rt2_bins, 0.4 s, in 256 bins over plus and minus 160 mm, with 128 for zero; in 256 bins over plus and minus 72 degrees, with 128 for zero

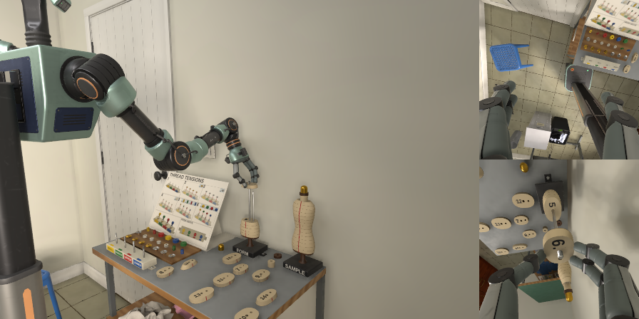R 589 -406 294, 0 -42 -91, 97 -22 10, 38, tips 0 -29 146, 12 29 147, -12 24 146. L 314 327 548, 0 0 -100, 0 -100 0, 126, tips 0 75 145, 12 -74 147, -12 -74 147. Base. Camera -498 -995 591, 85 50 -16, 50 -87 -2

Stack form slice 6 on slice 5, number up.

0 128 129 97 128 128 128 209 128 128 128 128 128 128 128 128 128 128 128 128 128 128 128 0 128 128 128 128 128 128 128 128 128 128 128 128
